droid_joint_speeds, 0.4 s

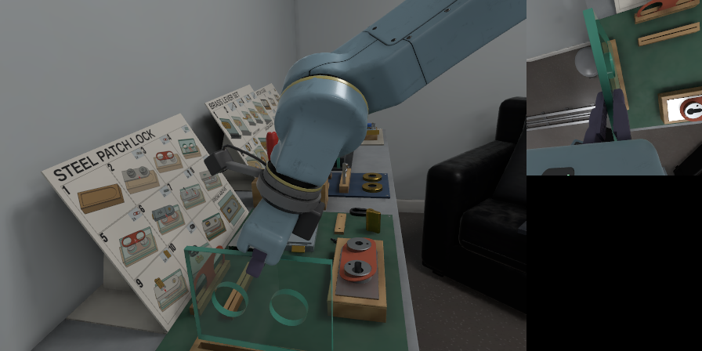R joints 43 36 69 114 -62 41 -166, 558 85 163, 36 20 -91, 47 -88 -1, 10. Torso joints 507. Base. Camera 277 336 403, 68 -65 -34, -71 -70 -8

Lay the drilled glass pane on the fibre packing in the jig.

[0.40, -0.32, 0.02, 0.26, 0.12, -0.64, 0.76, 1.00, 0.000, 0.000, 0.000, 0.000]
